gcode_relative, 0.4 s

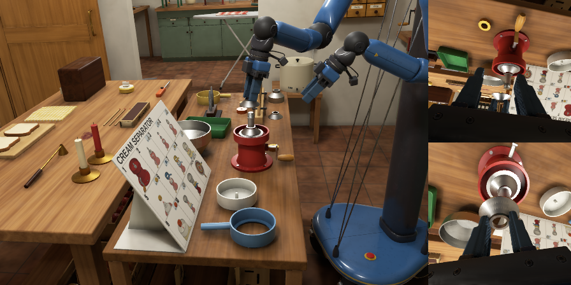R 595 143 246, 25 7 -97, -26 97 0, 31. L 406 164 235, 62 -17 -76, 26 96 0, 49. Base. Camera 840 1378 664, -8 -90 -42, -99 12 -6

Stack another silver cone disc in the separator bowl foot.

T1 G91 G1 X1.7 Y13.3 Z-0.4 A0.0 B0.0 C0.3 S0.0
